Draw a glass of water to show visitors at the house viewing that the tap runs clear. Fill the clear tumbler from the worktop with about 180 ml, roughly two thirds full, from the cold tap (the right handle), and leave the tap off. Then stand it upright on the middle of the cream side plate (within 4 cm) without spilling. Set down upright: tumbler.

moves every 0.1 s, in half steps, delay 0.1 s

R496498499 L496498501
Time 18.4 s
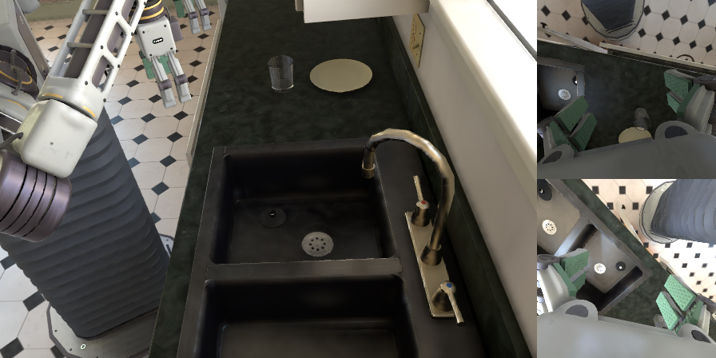C544 R438615438499600501456499590112e401603356 L437627535500600499456501590112e364587605

R497502506501500499500 L490498504
R501510516506498497500 L480498506
R506524534511496494500 L463498511
R511538554520496491500 L442498519
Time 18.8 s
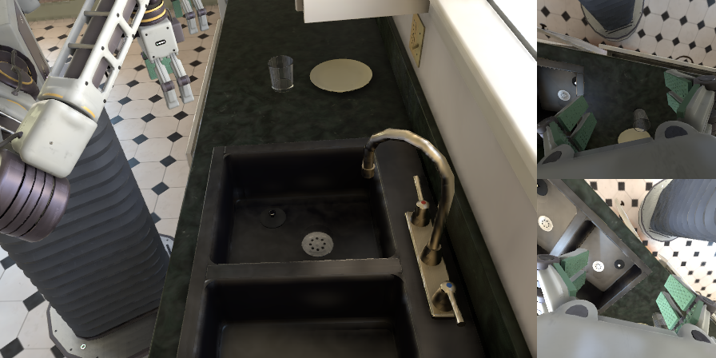C544 R439617441501600504455497589112e401602356 L434627536500600499456501590112e363587606

R516550572527496487500 L424498523
R520558582531494486500 L410500528
R521558586532492484500 L405502530
R523558588534494483500 L404502529
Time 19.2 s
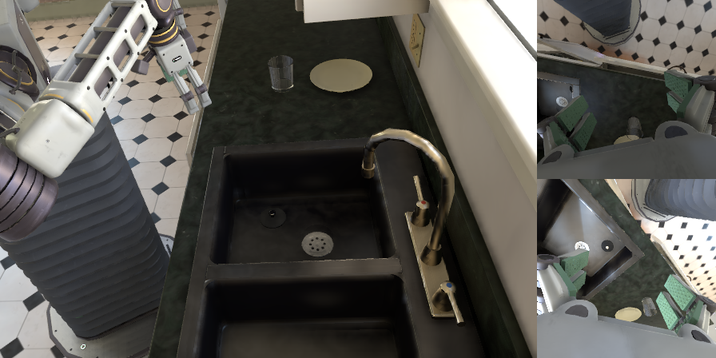C544 R444630456509597523451484586112e398599355 L417627542501600499456501590112e353589616

R524556592534494483500 L404500529
R524552592535494484500 L402500530e427508540
R524548595535494484500 L411502527e428502533
R524542595534494483500 L421500523
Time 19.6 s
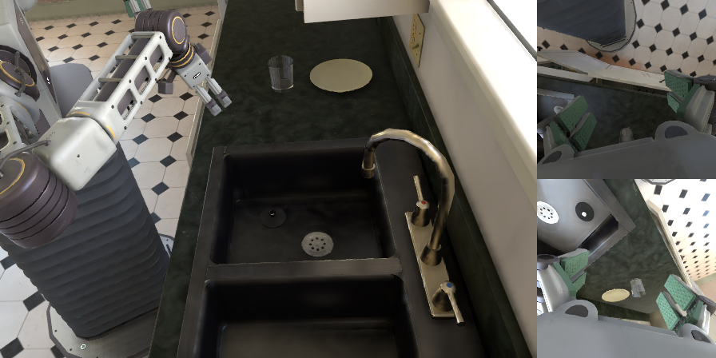C544 R452644479519585549444468576112e404609357 L394628549501600499456501590112e333591628

R524536589527496484500e543590540 L441500517
R523528579513498487500e551584551 L465498510
R521524575506500489500e554568559 L479498507
R521522575500504489500e558556572 L487498504
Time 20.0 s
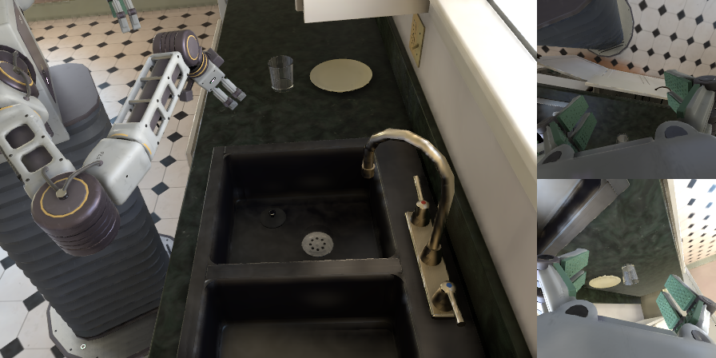C544 R457651495525577559439465571112e412623364 L386629551501600499456501590112e326591630

R521520578494506489500e564544583
R521518583491506489500e567528592
R523516588489504489500e565516599
R526512588489504489500e557518607
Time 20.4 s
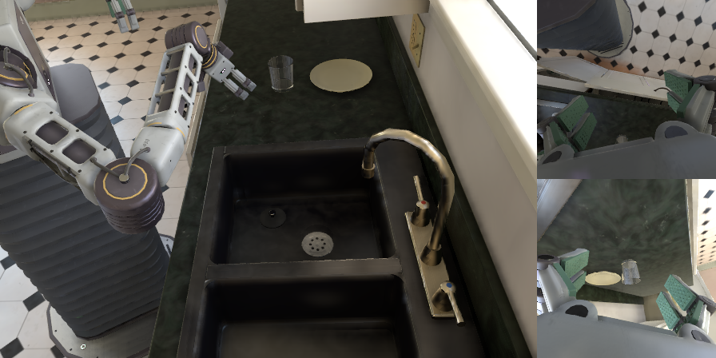C544 R464657515533578553439475575112e429633387 L385629552500600499456501590112e325592631

R527510589490506487500e547522612
R526510593490506487500
R529508596487508487500
R531510599487508487500
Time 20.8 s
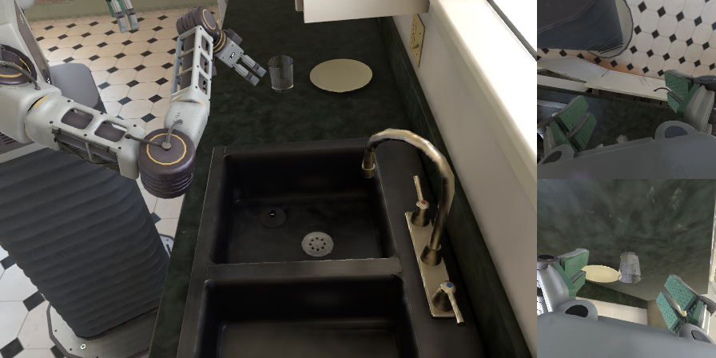C544 R471661535542579544441487580112e438636412 L385629552500600499456501590112e325591631

R533514592490506487500
R531520579490506487500
R524520555493504490500
R517516528496502493500
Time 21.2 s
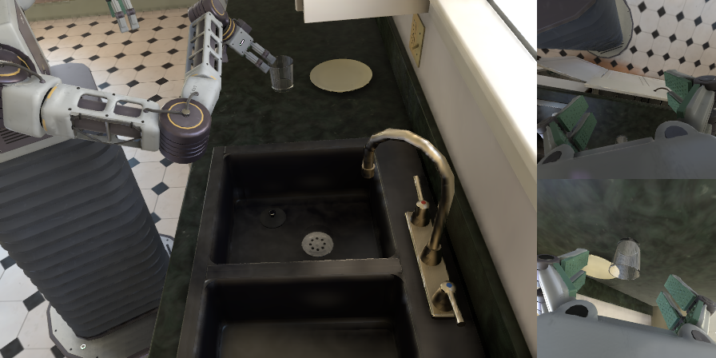C544 R478666553549579536443498582112e441636433 L385629552500600499456501590112e325591631

R509508508
hold
hold
hold
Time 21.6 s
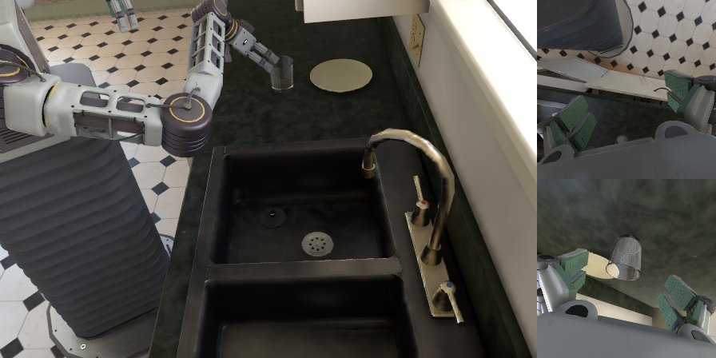C544 R479667554551579535444500583112e441637435 L385629552500600499456501590112e325591631

R500498500
hold
hold
L497494497
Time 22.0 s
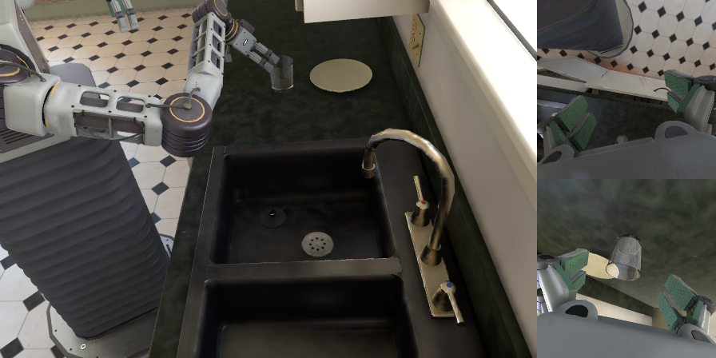C544 R479667554551579535444500583112e441637435 L385629552500600499456501590112e325591631

hold
hold
hold
R503504500
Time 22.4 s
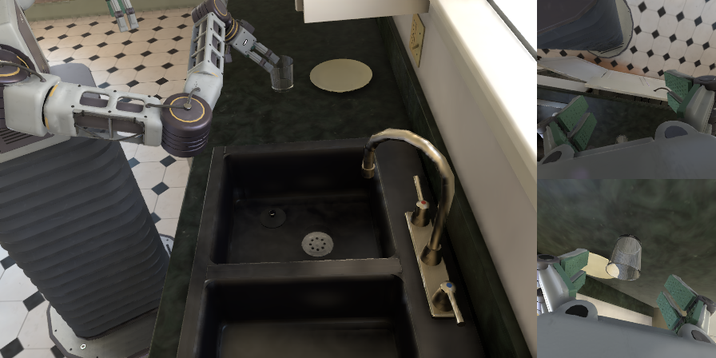C544 R479667554551579535444500583112e441637435 L384628552500600499456501590112e324591631

R510514504
R521532513
R531546520
R537554525
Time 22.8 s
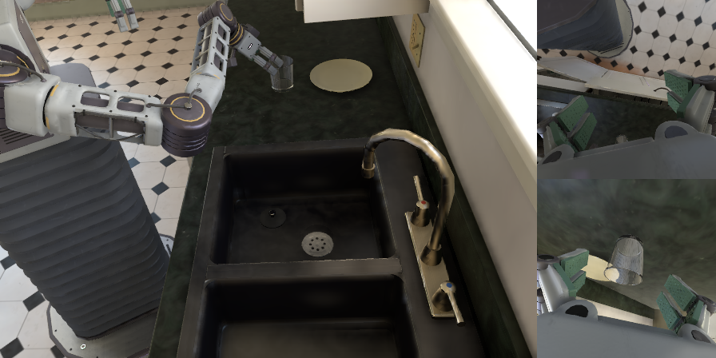C544 R484674557551579535444500583112e440638438 L385628552500600499456501590112e325591631

R538558527e487522538
R531550523
R524536516
R517526508
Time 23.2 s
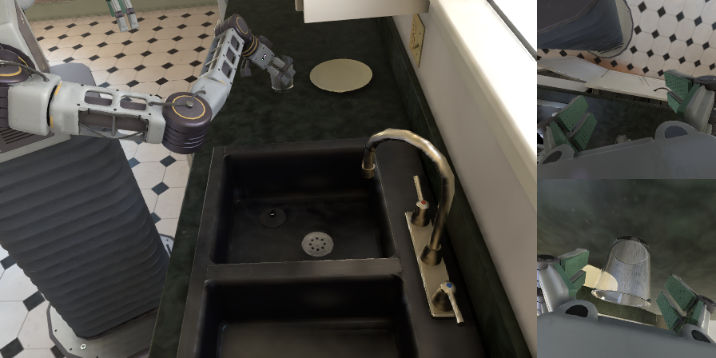C544 R491685562551579535444500583112e438641443 L385628552500600499456501590112e325591631

R510516507
R504506501 L499498496
hold
R499496499500500500500
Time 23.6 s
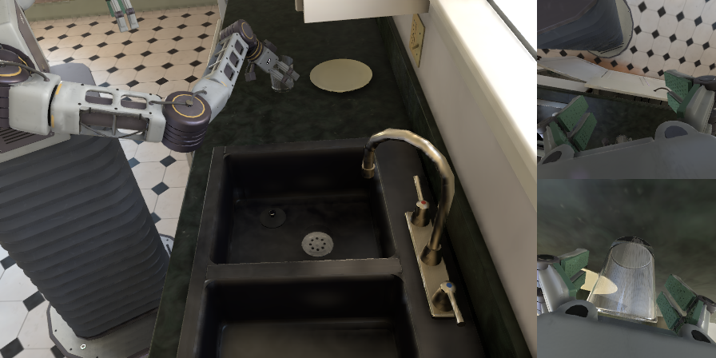C544 R494689563551579535444500583112e437642446 L385628552500600499456501590112e325591631

R499496499500500500460
R499496499500500500460
R499496499500500500460
R499496499500500500460
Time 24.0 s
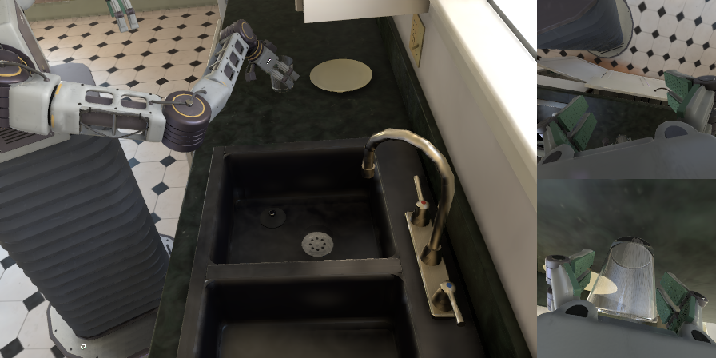C544 R494688563551579535444500583082e437642446 L385628552500600499456501590112e325591631

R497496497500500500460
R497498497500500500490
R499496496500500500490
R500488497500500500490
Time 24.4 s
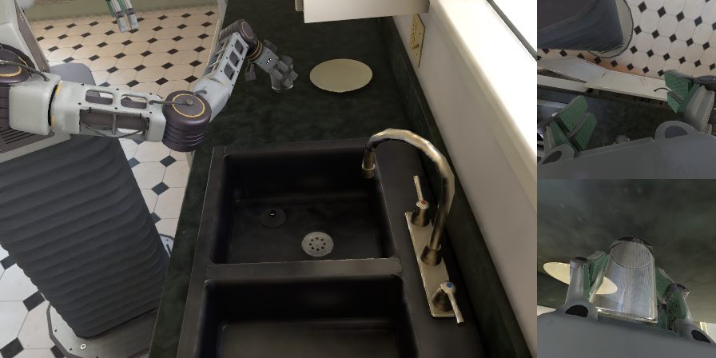C544 R494688563551579534444500583074e437642446 L385628552500600499456501590112e325591631

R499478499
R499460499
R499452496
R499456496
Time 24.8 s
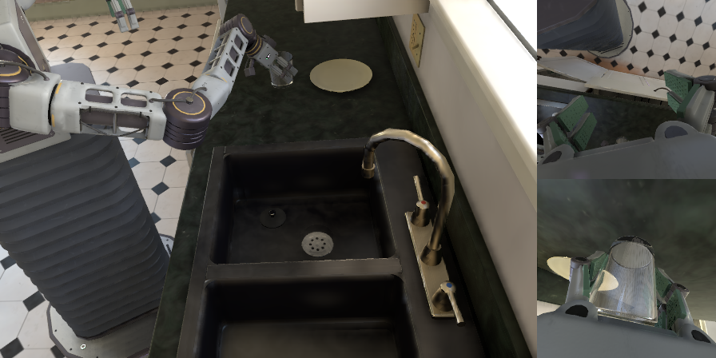C544 R494683563551579534444500583075e438641446 L385628552500600499456501590112e325591631

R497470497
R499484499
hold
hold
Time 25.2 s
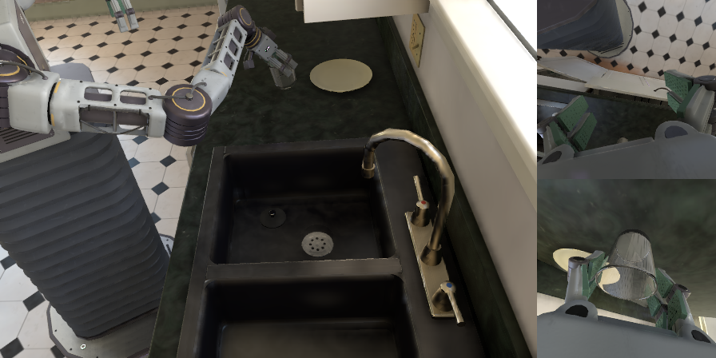C544 R494679563551579534444500583077e439638446 L385628552500600499456501590112e325591631

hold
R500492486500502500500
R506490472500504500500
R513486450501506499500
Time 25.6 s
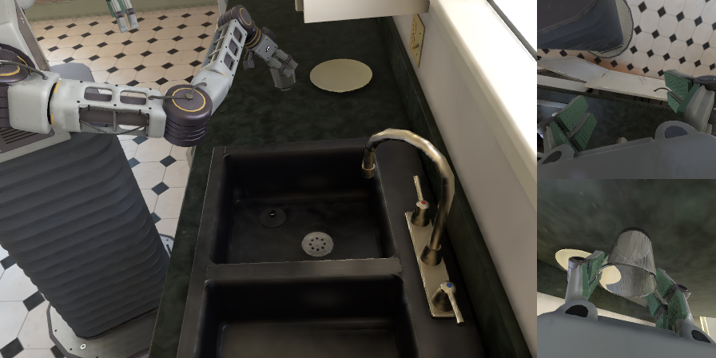C544 R494678562551579534445500583077e439638445 L385628552500600499456501590112e325591631

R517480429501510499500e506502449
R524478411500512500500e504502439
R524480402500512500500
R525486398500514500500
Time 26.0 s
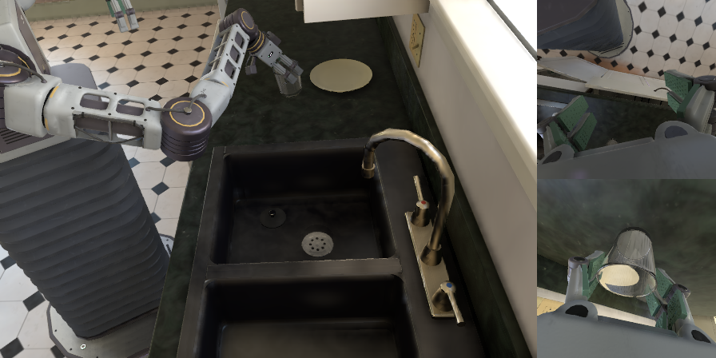C544 R498675545554579530451500587076e440638433 L385628552500600499456501590112e325591631

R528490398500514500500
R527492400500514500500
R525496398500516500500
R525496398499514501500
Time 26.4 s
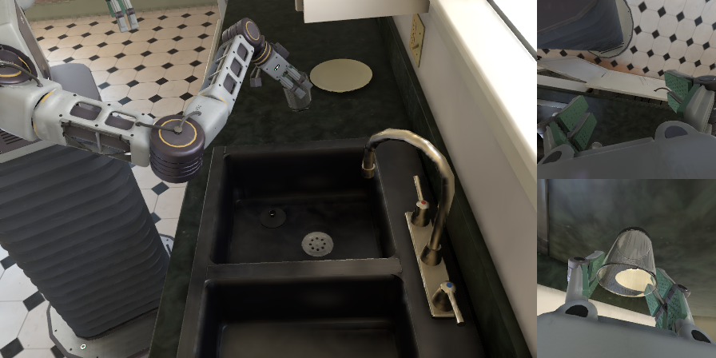C544 R504674523557578524461500592076e439636415 L385628552500600499456501590112e325591631

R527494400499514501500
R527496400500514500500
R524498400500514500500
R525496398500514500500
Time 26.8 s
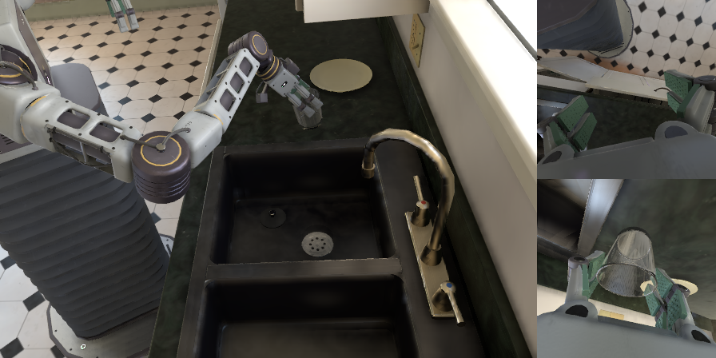C544 R511674497559579517472500596076e434632396 L385628552500600499456501590112e325591631

R527494400499514499500
R525496401499514499500
R525496401500514500500
R524500400500514500500
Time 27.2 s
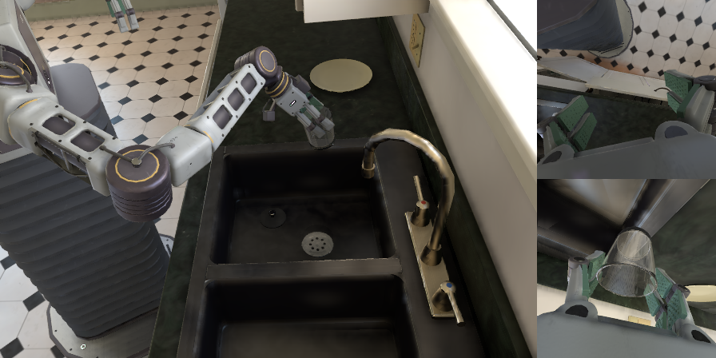C544 R516674478561579512481500598076e429629386 L385628552500600499456501590112e325591631

R524506400499514499500
R524516402499516499500
R524524408500516500500
R521534411500514500500
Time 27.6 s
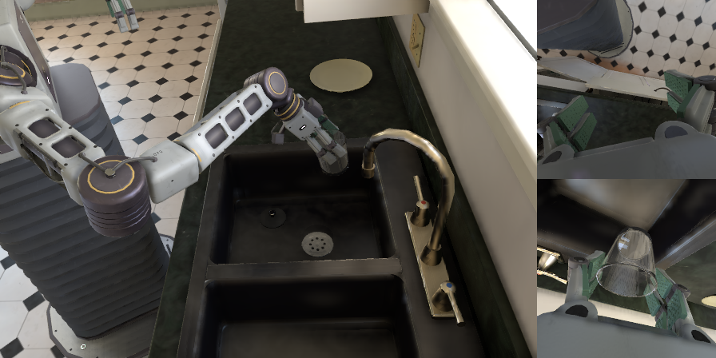C544 R522677455562579505493500600076e423625376 L385628552500600499456501590112e325591631

R521540414499514499500
R520548415497514500500
R518554419499514501500
R517558424500514500500
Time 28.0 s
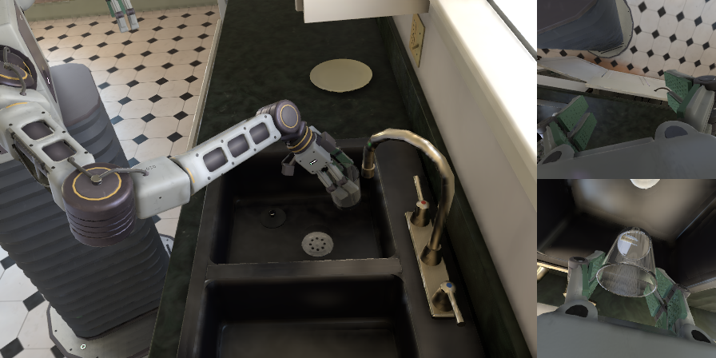C544 R527688436562579498503500600076e418624370 L385628552500600499456501590112e325591631

R515562425500514500500
R515568431500514500500
R513574439499514499500
R508582452499510499500
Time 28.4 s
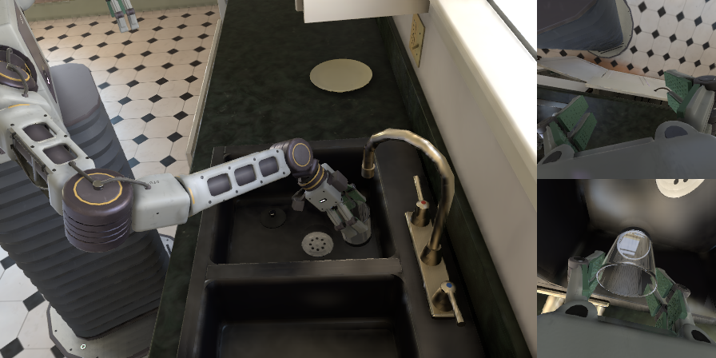C544 R531704419561579491514500599076e417626369 L385628552500600499456501590112e325591631

R506586466500506500500
R501586482
R497578492
R496556499
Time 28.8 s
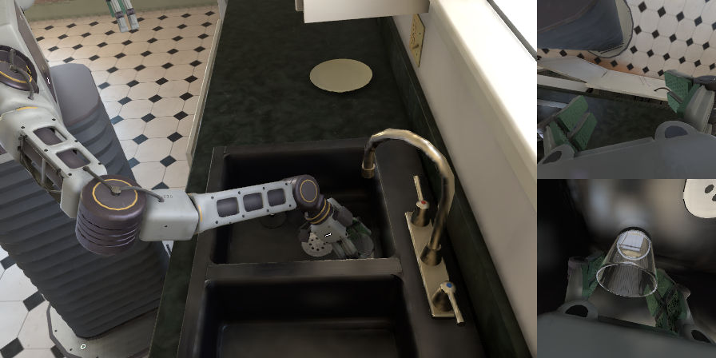C544 R534723412562577489518500598077e418635374 L385628552500600499456501590112e325591631

R484562501
R490554501500500503500
R490552501
R490546501
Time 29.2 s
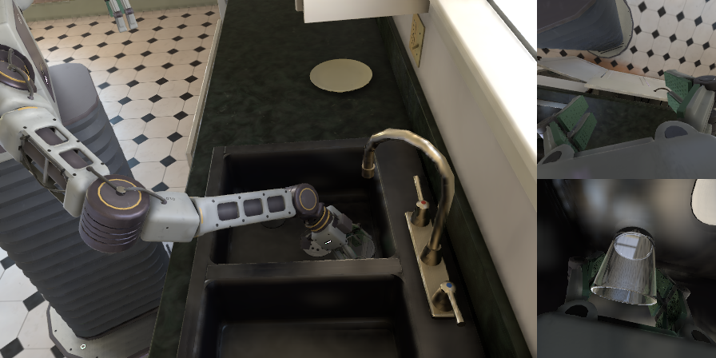C544 R534728412563577488518500598076e419637376 L384628552501600499456501590112e325591631

hold
hold
R490526501
R492526500500500506536
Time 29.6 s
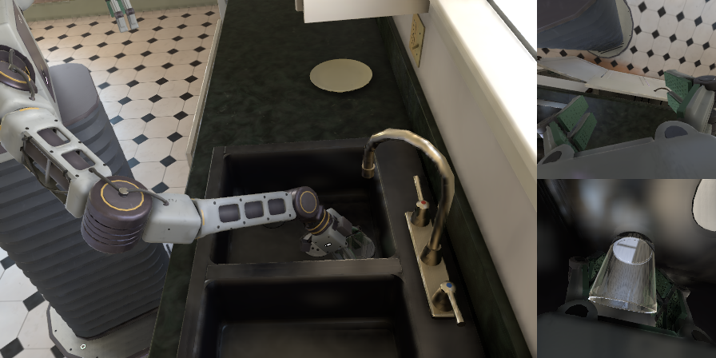C544 R534730412562577488518500598075e419638377 L384628552500600499456501590112e325592631

hold
R492526500
hold
hold
